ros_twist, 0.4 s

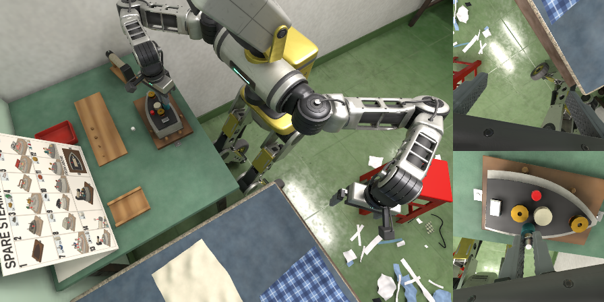R 310 -185 128, 0 0 -100, 27 -96 0, 14. L 90 479 146, 0 0 -100, 57 -82 0, 110. Base. Camera 463 395 863, -25 -35 -90, -79 61 -1

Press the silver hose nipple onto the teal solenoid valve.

right_twist: {linear: {x: 0.001, y: 0.000, z: -0.015}, angular: {x: 0.00, y: 0.00, z: 0.00}}
right_gripper: {position: 0.000}
left_twist: {linear: {x: 0.000, y: 0.000, z: 0.000}, angular: {x: 0.00, y: 0.00, z: 0.00}}
left_gripper: {position: 0.110}
cmd_vel: {linear: {x: 0.000, y: 0.000}, angular: {z: 0.000}}
